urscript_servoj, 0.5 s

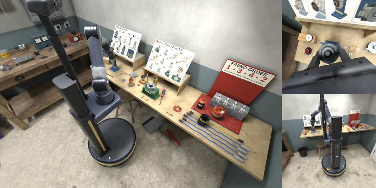R joints -45 31 88 -18 33 32, 474 359 1035, 45 21 -87, 42 -91 0, 56. Torso joints 536. Base. Camera -322 -719 1771, 53 44 -73, 63 -77 0
servoj([-0.7828, 0.5391, 1.5413, -0.3098, 0.5829, 0.5626])
rq_move(125)
set_torso([0.536])
set_base([0.000, 0.000, 0.0000])

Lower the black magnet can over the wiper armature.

servoj([-0.7840, 0.5411, 1.5405, -0.3112, 0.5832, 0.5651])
rq_move(79)
set_base([0.000, 0.000, -0.0001])
